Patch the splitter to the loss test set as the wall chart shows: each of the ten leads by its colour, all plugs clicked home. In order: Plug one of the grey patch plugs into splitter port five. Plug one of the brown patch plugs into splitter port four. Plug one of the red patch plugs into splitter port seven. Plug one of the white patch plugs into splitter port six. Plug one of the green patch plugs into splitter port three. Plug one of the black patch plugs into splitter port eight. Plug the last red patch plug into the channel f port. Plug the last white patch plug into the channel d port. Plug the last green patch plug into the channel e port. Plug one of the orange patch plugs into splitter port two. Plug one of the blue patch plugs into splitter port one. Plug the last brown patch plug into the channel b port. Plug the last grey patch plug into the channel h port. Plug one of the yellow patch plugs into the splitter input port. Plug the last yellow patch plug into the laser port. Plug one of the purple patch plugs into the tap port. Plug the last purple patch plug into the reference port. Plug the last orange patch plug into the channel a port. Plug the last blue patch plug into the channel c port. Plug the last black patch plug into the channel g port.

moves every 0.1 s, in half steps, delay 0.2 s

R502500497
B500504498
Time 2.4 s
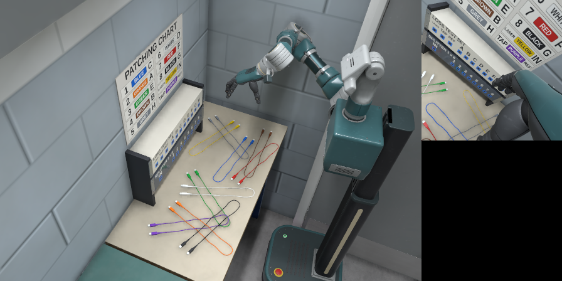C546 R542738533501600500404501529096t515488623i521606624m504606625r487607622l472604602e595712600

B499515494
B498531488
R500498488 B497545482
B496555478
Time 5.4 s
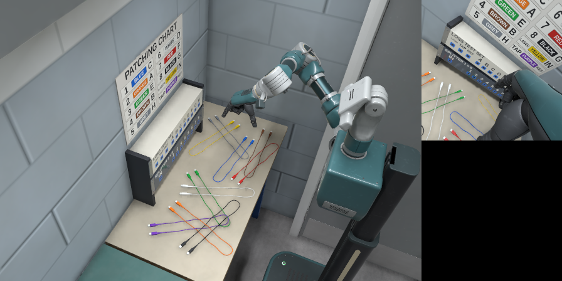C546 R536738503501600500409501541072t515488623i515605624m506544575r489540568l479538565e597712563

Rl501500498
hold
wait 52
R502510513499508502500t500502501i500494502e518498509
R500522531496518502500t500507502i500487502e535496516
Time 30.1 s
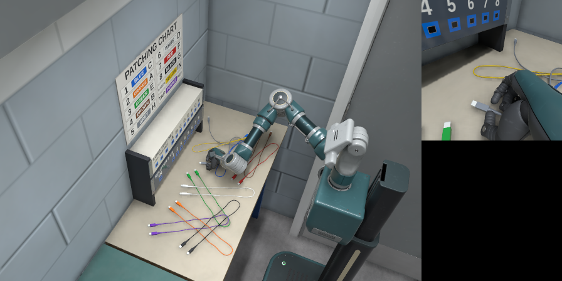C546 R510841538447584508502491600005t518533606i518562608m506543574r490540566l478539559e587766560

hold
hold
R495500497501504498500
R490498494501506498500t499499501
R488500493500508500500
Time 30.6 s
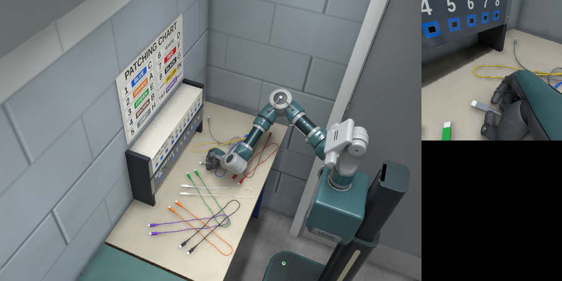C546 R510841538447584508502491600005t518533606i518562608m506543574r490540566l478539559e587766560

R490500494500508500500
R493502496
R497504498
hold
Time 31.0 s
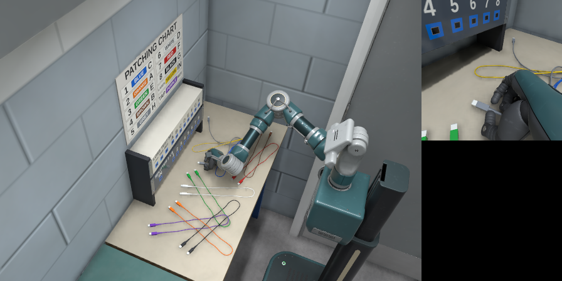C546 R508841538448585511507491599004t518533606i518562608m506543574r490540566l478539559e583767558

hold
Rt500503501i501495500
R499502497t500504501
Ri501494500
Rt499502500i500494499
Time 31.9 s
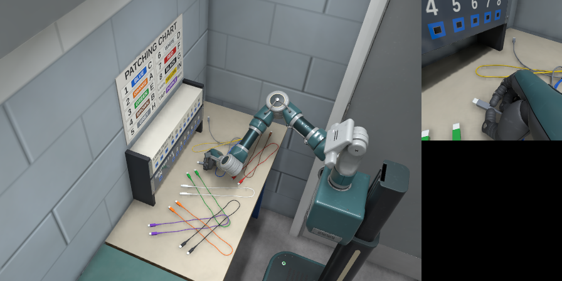C546 R508841538448585511507491599000t518536606i518556609m506543574r490540566l478539559e583767558

Rm500500497r500500497l501500497
Rt500504498i501493496m500500497r500500497
R501500498t499502499i500495497m500500497l500500498
Rm500500497r500500497l500500498
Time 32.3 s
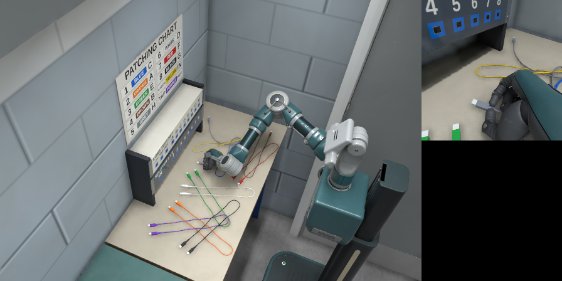C546 R508841538448585511507491599000t519536606i520556609m507543570r490540562l479539556e583767558

Rm500500497l500501498
Rt500501500i501498499m500500499r500500499l500501500
Rt500501500i501500500m500500502r500500502l500500501
Rt500499500i500501500r500500502
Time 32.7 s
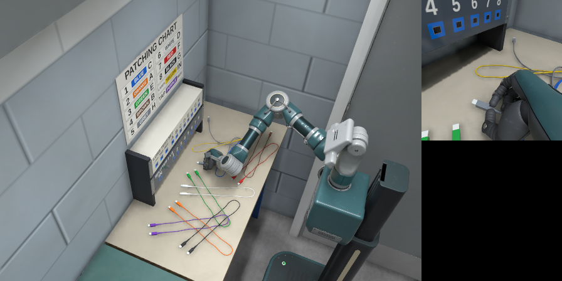C546 R508841538448585511507491599000t518536606i519555608m507543566r491540559l479540553e583767558

Rt500498500i500502500
Rt500497500i500503500
R501498498t500496501i500504500
Rt500494501i500504500
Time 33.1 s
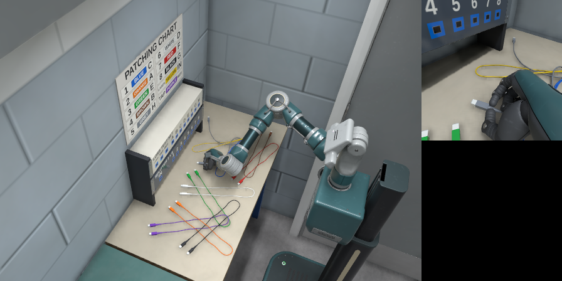C546 R508841538448585511507491599000t519536605i519557609m507543569r491540561l479540555e583767558

Rt499494501
Rt499495501
Rt499496501
hold
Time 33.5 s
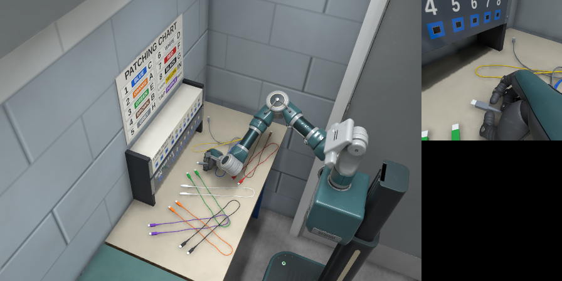C546 R508841538448585511507491599007t519531606i519561609m507543569r491540561l479540555e583767558

hold
R499498497t499499501
R499494497
R502486497t499500500
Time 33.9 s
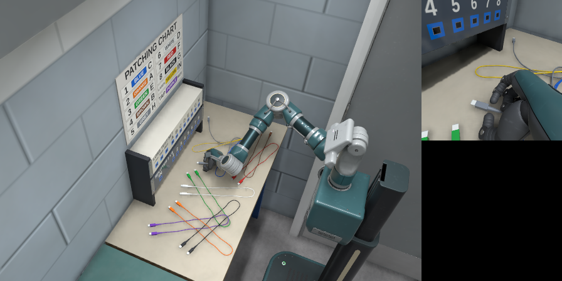C546 R508841538448585511507491599009t519528606i519561609m507543569r491540561l479540555e583767558

R507476497t500502500i499502500m500500501r500500501l500500501
R511468497t500504500m500500503r500500502l500500502
R518468497t500503500i499501499m500500504r499501503l500500503
R516476496m500500504r499501503
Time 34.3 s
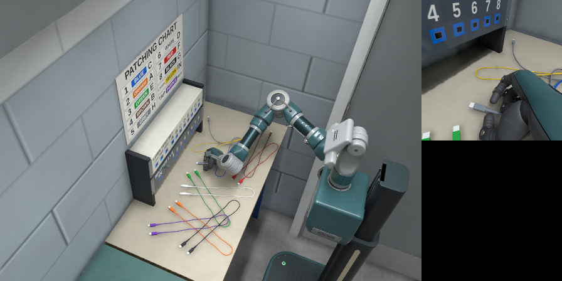C546 R508838537448585511507491599009t518529607i519562609m507543569r491540561l479539555e585764558

Rr500500502l500500502
Rr500500502l500500502
hold
hold
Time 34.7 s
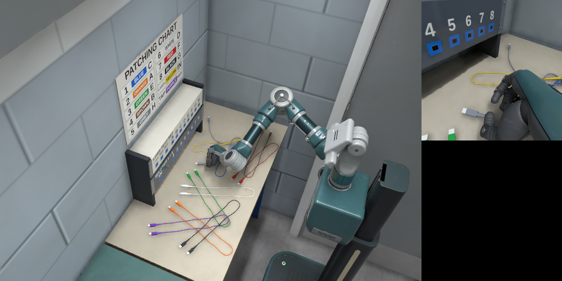C546 R511834537448585511507491599007t518531606i518563608m507543573r490540565l478539558e586763559

hold
hold
hold
hold
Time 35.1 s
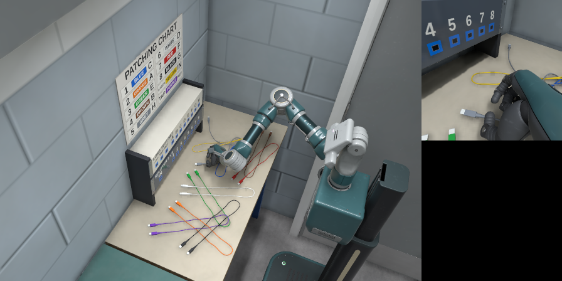C546 R511834537448585511507491599007t518532606i518563608m507543574r490540566l478539559e586763559

hold
R501498498
R488504497502496501500
R462516493502488501500
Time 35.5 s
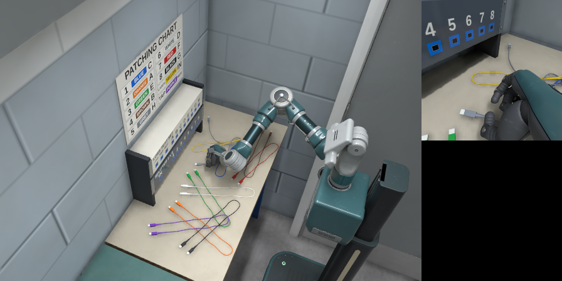C546 R511834537448585511507491599007t518532606i518563608m507543574r490540566l478539559e586763559

R453528493500484500500
R465536493500488500500
R483528497500494500500
R495514497
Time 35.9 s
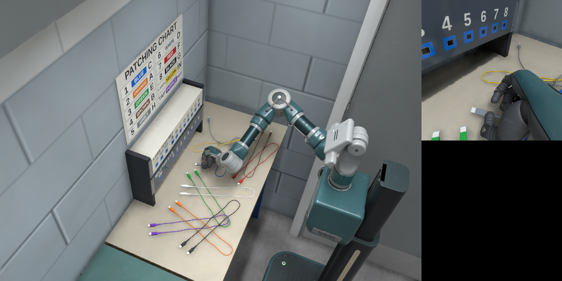C546 R504837537447585508501491600007t518532606i518563608m507543574r490540566l478539559e584765558

hold
hold
hold
Rt499499500
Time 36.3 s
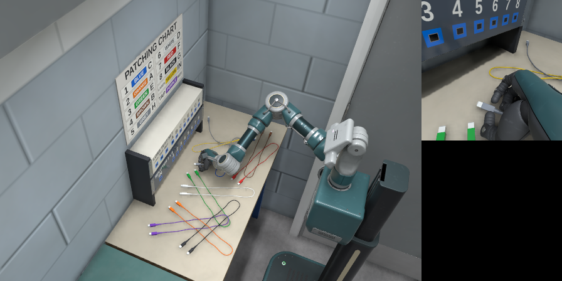C546 R502841536447585507498491600007t518532606i518563608m507543574r490540566l478539559e582767557

R501502498
hold
Rt499499501
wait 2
Rt499504501i500495500
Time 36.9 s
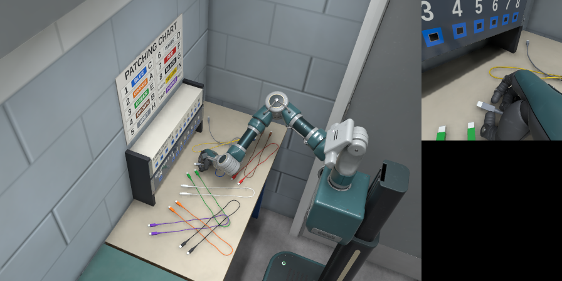C546 R502841536447585506498491600007t518532606i518563608m507543574r490540566l478539559e582767557

hold
Ri500495500
Ri501495500
Rt499498499i500498499
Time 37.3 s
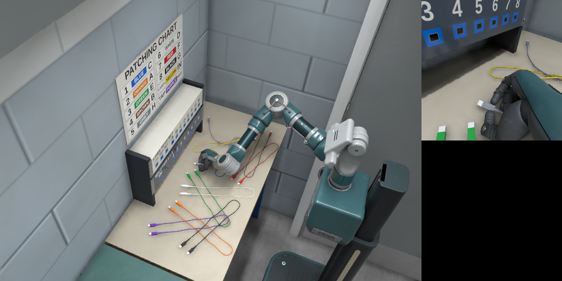C546 R502841536447585506498491600002t518534606i518559608m507543574r490540566l478539559e582767557

Rt500502498i501495497m500500499r500500498l501500499
Rt500506497i501492496m500500497r500500497l501500497
Rt500507497i501492496
Rt500506498i501494497m500500497r500500497l501500497
